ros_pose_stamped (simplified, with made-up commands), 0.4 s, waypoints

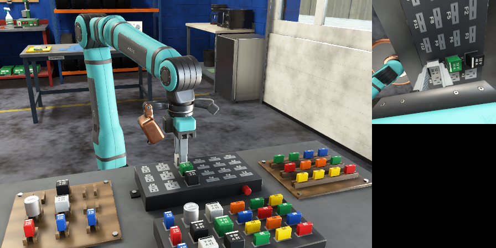R 491 176 58, 1 0 -100, 100 7 1, 27. Camera 1283 1 460, -91 22 -36, 23 97 0
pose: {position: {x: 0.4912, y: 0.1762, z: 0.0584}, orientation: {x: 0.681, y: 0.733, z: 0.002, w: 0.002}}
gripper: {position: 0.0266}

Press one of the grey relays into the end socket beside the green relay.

pose: {position: {x: 0.4917, y: 0.1766, z: 0.0548}, orientation: {x: 0.681, y: 0.733, z: 0.000, w: 0.001}}
gripper: {position: 0.0000}
